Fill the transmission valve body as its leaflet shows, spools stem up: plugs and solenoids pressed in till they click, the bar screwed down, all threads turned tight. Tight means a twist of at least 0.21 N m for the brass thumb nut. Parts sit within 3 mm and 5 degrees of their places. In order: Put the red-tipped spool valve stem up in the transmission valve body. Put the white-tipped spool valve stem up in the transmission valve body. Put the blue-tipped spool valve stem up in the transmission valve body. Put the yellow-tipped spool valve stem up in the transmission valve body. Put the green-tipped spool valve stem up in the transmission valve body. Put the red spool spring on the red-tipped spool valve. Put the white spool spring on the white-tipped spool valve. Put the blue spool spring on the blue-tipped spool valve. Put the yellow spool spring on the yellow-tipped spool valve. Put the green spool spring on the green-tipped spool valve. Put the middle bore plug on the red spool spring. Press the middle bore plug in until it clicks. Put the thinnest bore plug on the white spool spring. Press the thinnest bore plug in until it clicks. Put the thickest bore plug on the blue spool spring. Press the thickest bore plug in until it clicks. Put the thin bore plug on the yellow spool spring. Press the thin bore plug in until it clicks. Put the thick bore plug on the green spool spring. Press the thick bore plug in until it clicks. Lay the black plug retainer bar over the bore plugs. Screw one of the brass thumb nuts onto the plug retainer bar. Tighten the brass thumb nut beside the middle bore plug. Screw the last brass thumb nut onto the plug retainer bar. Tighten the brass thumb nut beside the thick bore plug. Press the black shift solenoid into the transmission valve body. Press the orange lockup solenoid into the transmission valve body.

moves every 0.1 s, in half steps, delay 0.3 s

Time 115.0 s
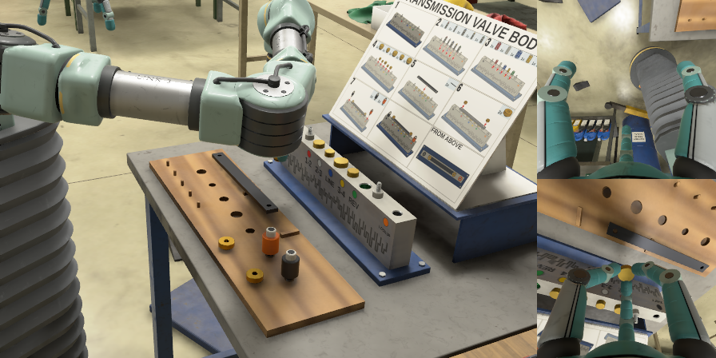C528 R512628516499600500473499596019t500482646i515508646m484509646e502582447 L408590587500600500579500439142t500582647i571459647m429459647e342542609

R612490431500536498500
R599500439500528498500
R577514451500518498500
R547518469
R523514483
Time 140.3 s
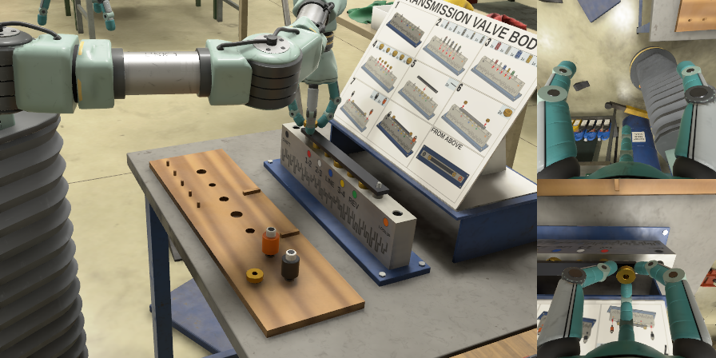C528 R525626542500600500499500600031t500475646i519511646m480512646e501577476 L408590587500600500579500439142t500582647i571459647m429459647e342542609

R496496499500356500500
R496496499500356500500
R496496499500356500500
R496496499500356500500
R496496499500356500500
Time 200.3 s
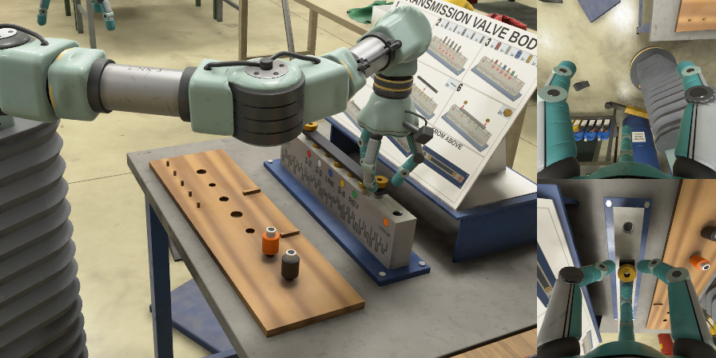C528 R551625487500600500400500497037t500473646i523513647m477513647e500574437 L408590587500600500579500439142t500582647i571459647m429459647e342542609

R496496499500352500500t500504501i495497500m505497500
R498496500500360500500t500504501i495497500m505497500
R496496499500400500500t500506500i496497500m504498500
R498496500500444498500t500503499i497498499m503498499
Rt500505497i492495496m509496496
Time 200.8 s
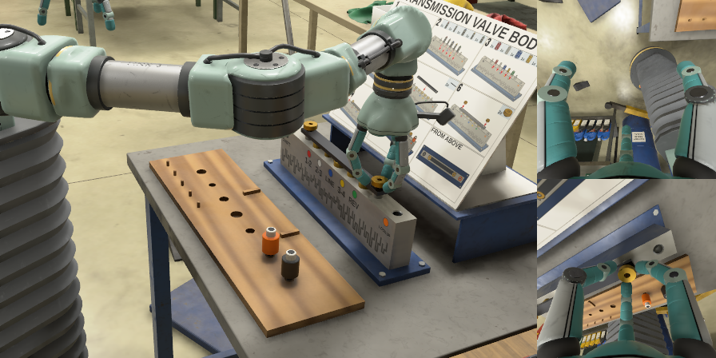C528 R551625487500600500452500412029t500476647i519511647m481511647e500571437 L408590587500600500579500439142t500582647i571459647m429459647e342542609

Rt500509495i487492492m515493492
Ri487492493
Rt500509496i486491492m517493491
R496496499500522500500t500516492i477487486m526488485
R496496499500560500500t500523487i470483478m533484476
R496496499502596500500i469483477m533484476
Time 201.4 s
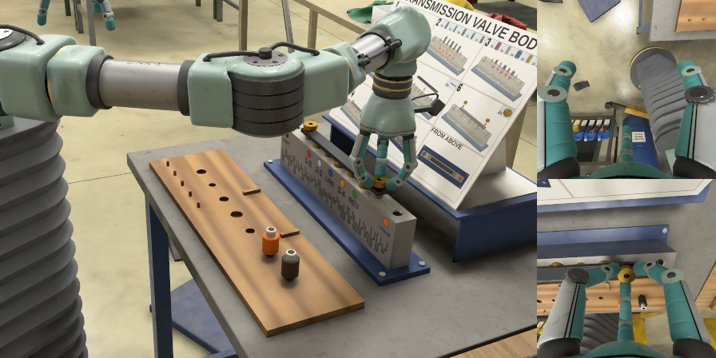C528 R551626487500600500485500401023t500481645i517510646m482508646e500571437 L408590587500600500579500439142t500582647i571459647m429459647e342542609

R496494499502618500500
R496494499500624500500t500519489i470488480m529483479
R496494499500626500500t500514493i475492486m522486485
R496494499500626500500t500515492i473492484m524485484
R496494499500626498500t500514493i474493486m523486486
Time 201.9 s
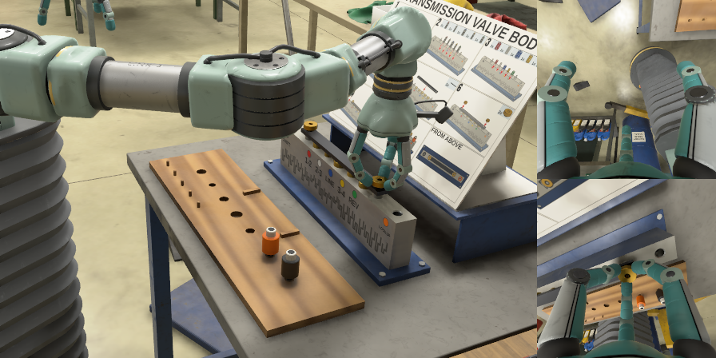C528 R551626487500600500445500416020t500483645i518506646m484510646e500572437 L408590587500600500579500439142t500582647i571459647m429459647e342542609

R496494501500626500500m523486485
R496494501500628500500
R496496501500628500500t500517491i472490483m527485482
R496496501500626500500t500520489i469488480m530484479
R496496501500626500500t500522488i467487477m532482476
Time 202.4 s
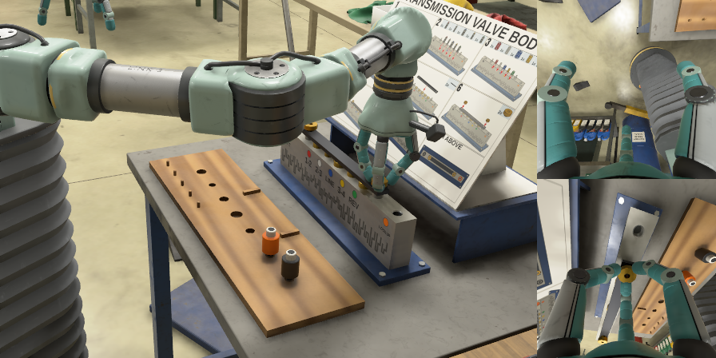C528 R551626486500600500400500490021t500482645i517508646m483509646e500574437 L408590587500600500579500439142t500582647i571459647m429459647e342542609

R497494504500626500500
R497494504500606498500i466487477
R497494504500566498500
R497494504500530498500
hold
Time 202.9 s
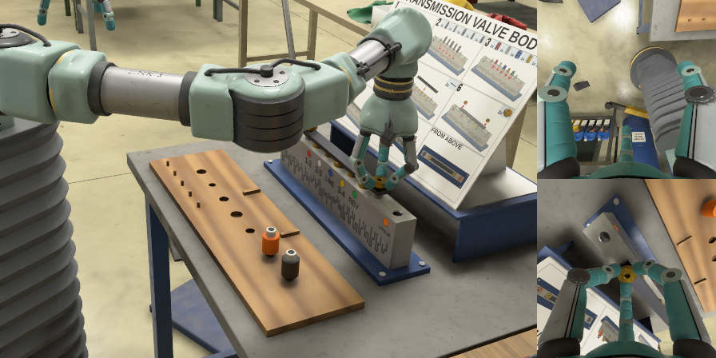C528 R551626486500600500431500572021t500483645i517508646m483509646e500576437 L408590587500600500579500439142t500582647i571459647m429459647e342543609

hold
Ri466488477
R497494504500502500500
R497494504500522500500
R497494504500546500500
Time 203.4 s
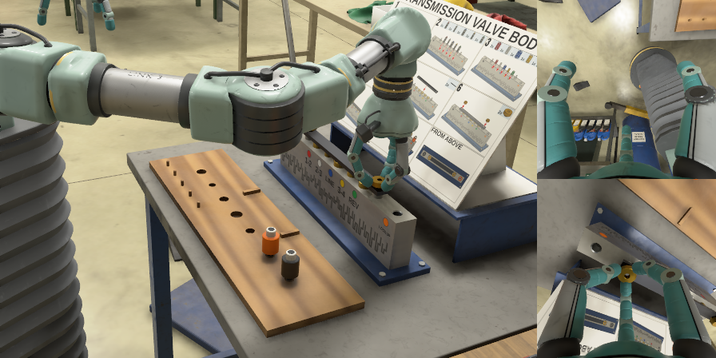C528 R551626486500600500455500589021t500483645i517508646m483509646e500576437 L408590587500600500579500439142t500582647i571459647m429459647e342543609

R497494504500564498500i465489477
R497494504500572498500
R499494504500578498500
R499494504500580500500
R498494502500580500500t500522487i469483477m531483476
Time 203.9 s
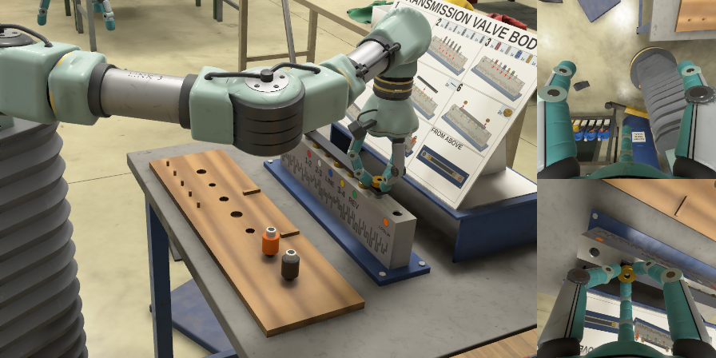C528 R551626486500600500474500596021t500483645i517508646m483509646e501577438 L408590587500600500579500439142t500582647i571459647m429459647e342543609

R498494502500572498500
R498494502502550498500
R498494502500528498500
hold
hold
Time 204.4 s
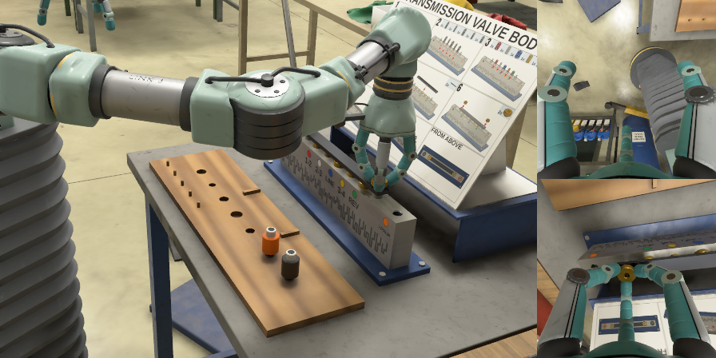C528 R551626487500600499528501596020t500482645i514512646m485509646e501578438 L408590587500600500579500439142t500582647i571459647m429459647e342543609

Ri469484477m529481477
hold
R498494502502510500500
R496494501502528500500
R496494501500536500500
R496494501500528498500t500524486m527481478
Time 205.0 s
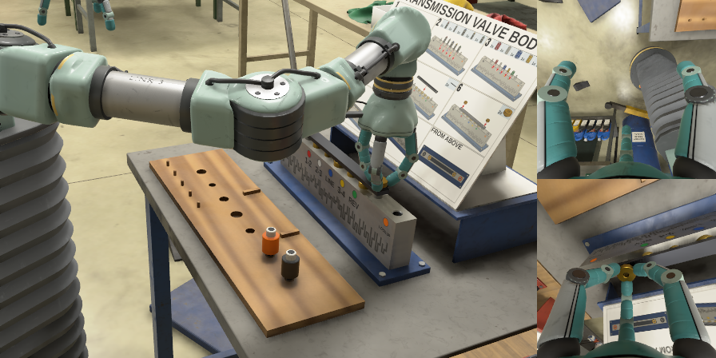C528 R551626487500600499539500592020t500481645i515510646m485509645e501579438 L408590587500600500579500439142t500582647i571459647m429459647e342542609

hold
hold
hold
R496494499500500500500
Rm526479478
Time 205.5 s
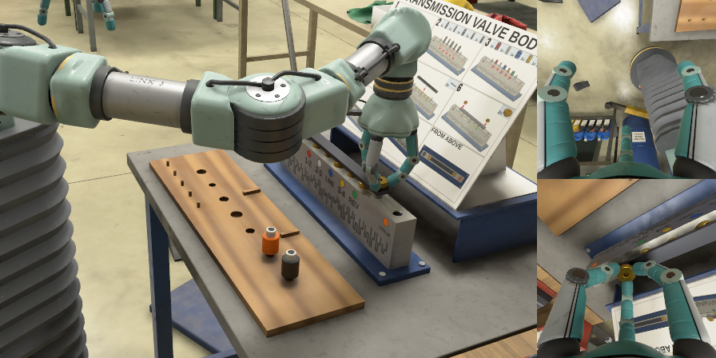C528 R551626487500600500554500584020t500481645i516509646m486510645e501579438 L408590587500600500579500439142t500582647i571459647m429459647e342542609

hold
R496494501500504500500
R496494501500520500500
R496494501500536498500
R496494501500534498500m526478478
R496494501500522498500
hold
Ri467487477m525477478
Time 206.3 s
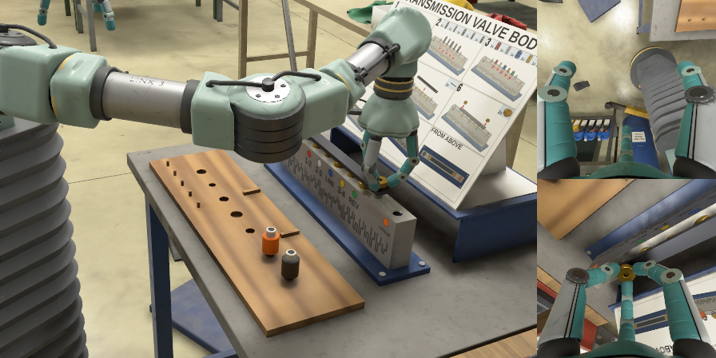C528 R551626487500600500561500579020t500481645i516509646m486510645e501580438 L408590587500600500579500439142t500582647i571459647m429459647e342543609

hold
R496494501500502500500
hold
Rt501524486m524476477
Rt500513494i482493491m514488491
Rt500501500i499500500m501500500
Rt500499500i501501500m499501500
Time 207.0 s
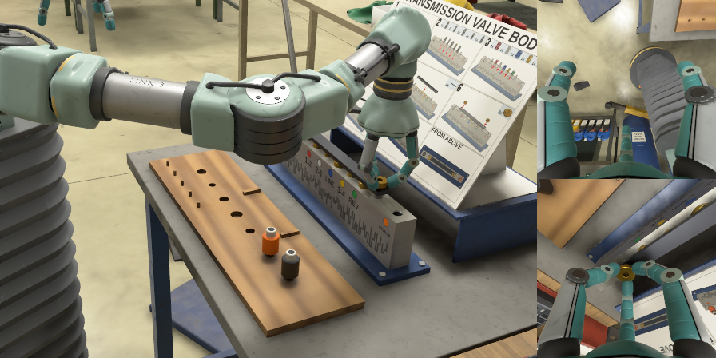C528 R551626487500600500568500573020t500481645i516508646m486510645e501580438 L408590587500600500579500439142t500582647i571459647m429459647e342543609

R496496499t500498500i502502500m498501500
Rt500497499i503502499m497501499
Rt500496500i505503500m495502500
Rt500495500i504503500m494502500
Rt500498501i503503501
R496486497
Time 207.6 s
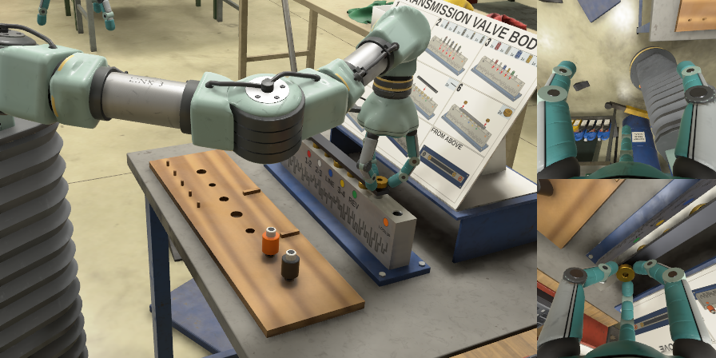C528 R551625487500600500568500573027t500477646i519509646m483512646e501580438 L408590587500600500579500439142t500582647i571459647m429459647e342542609

R493468495500498500500
R476458484500492500500t500499500i501501500m498500500
R453466464500480500500
R431488447500468500500
R421508437500460500500t500499500
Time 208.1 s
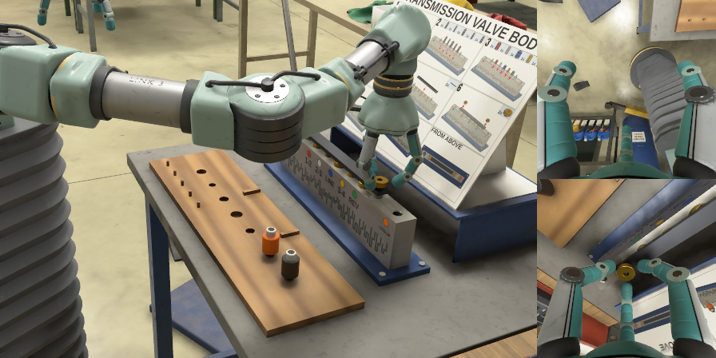C528 R551624487500600500568500573037t500474647i523513646m477514646e501579438 L408590587500600500579500439142t500582647i571459647m429459647e342542609

R417524434500458500500
R417532434500456500500
R417538436500456502500
R417540436500454502500
R419542437500456502500
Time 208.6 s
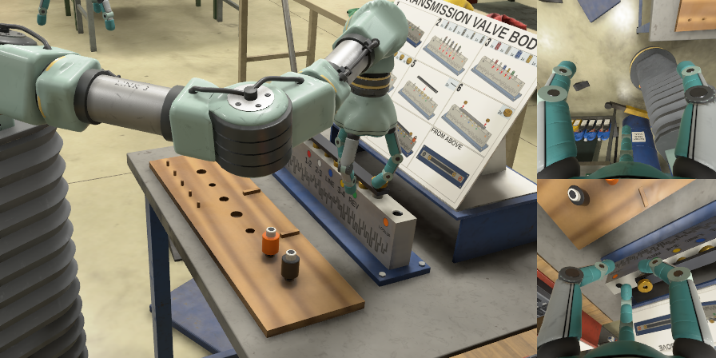C528 R539622477501600500552500586040t500472647i524514646m475514646e496577423 L408590587500600500579500439142t500582647i571459647m429459647e342542609

R419544437502456502500
R426542442502464502500e453474436
R437536452502474500500
R455526467500486500500
hold
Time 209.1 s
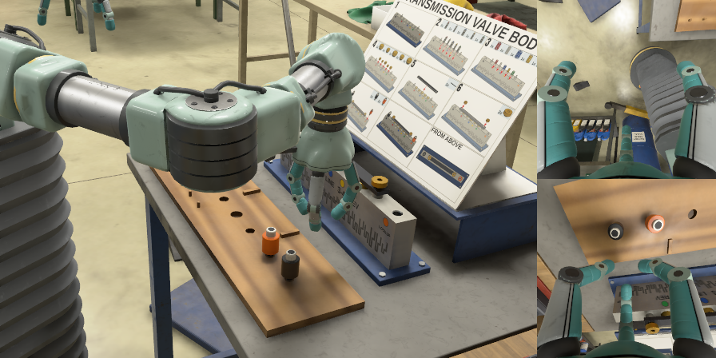C528 R522631464501600499522500598040t500472647i524514646m475514646e485572404 L408590587500600500579500439142t500582647i571459647m429459647e342543609

R489504492
hold
hold
hold
R496518497
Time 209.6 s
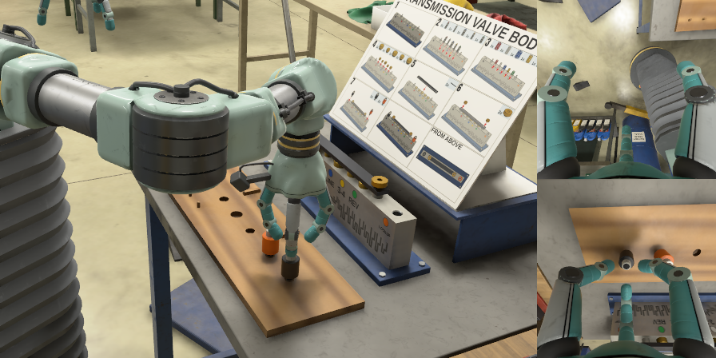C528 R514637458500600500510500599040t500472647i524514646m475514646e479569397 L408590587500600500579500439142t500582647i571459647m429459647e342543609

R496538497t500504500i497498500m503499500
R496554499t500505500i496498500m509495500
R496554499t500505500i496498500
R496536499t500505500i496498500m504498500
R496518499t500505500i496498500m503499500
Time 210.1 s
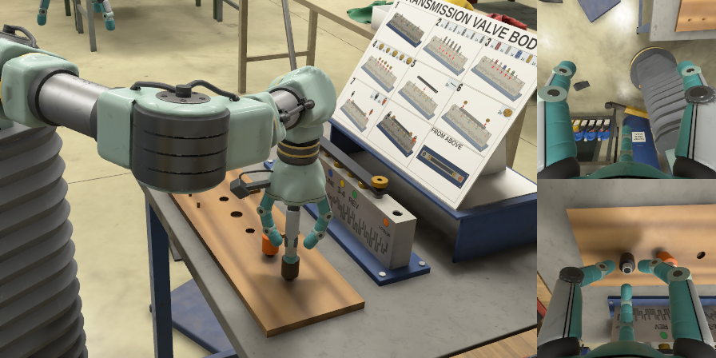C528 R514641457500600500511500599036t500474647i523513646m477513646e479569397 L408590587500600500579500439142t500582647i571459647m429459647e342543609

Ri496498500
Rt500504498i494496497m507496497
R496498499500498500500t500509495i487492493m514492493
Rt500514492i482489489m519489488
Rt500514493i482490490m518490489
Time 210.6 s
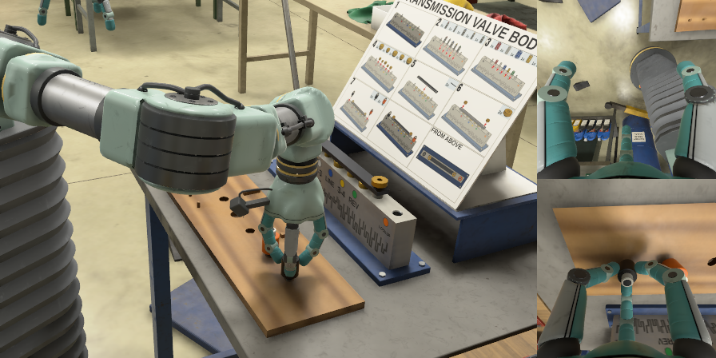C528 R514647457500600500511500599025t500480647i519511647m483510647e480570398 L408590587500600500579500439142t500582647i571459647m429459647e342543609

Rt500513494
R498484500
R498464500i482491490
R496442512
R495426532
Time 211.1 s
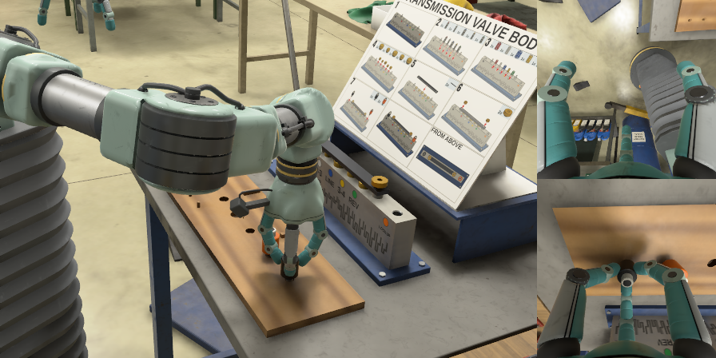C528 R514647457500600500510500600022t500481646i518510646m484509646e480570398 L408590587500600500579500439142t500582647i571459647m429459647e342543609

R492424562
R490430592
R488440616
R488450628
R489456632
